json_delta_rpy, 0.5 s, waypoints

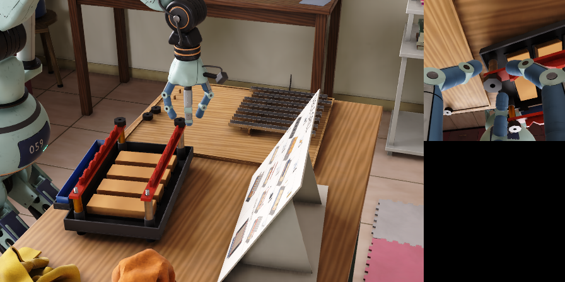R 519 -36 933, 0 0 -100, -64 -77 0, 44, tips 0 -26 146, 21 13 147, -27 29 146. Base. Camera 1010 -1247 1585, -30 82 -48, 94 33 -1

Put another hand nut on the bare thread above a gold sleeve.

{"arm": {"position": {"x": -1.2, "y": 1.5, "z": 2.8}, "rotation": {"roll": -0.2, "pitch": 0.3, "yaw": 0.6}, "grip": 0.25, "thumb": {"thumb_x": 0.0, "thumb_y": -0.5, "thumb_z": 0.1}, "index": {"index_x": 0.4, "index_y": 0.6, "index_z": 0.1}, "middle": {"middle_x": 5.2, "middle_y": -16.6, "middle_z": 0.9}}, "base": {"forward": 0.1, "left": 0.5, "turn_left": 0.0}}
